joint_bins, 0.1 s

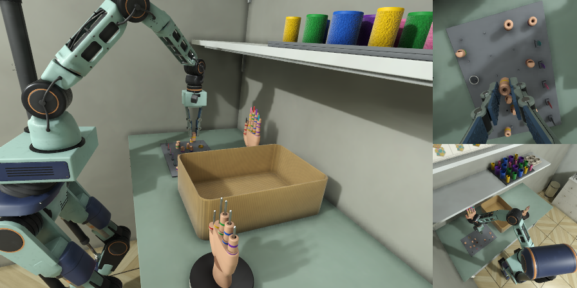R joints -8 37 30 97 -23 52 -53, 479 255 142, 1 -1 -100, -98 -18 -1, 19. Torso joints 351. Base. Camera 377 -792 531, 18 90 -39, 98 -17 6

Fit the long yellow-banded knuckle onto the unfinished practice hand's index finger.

134 116 132 131 135 136 123 0 128 128 128 128
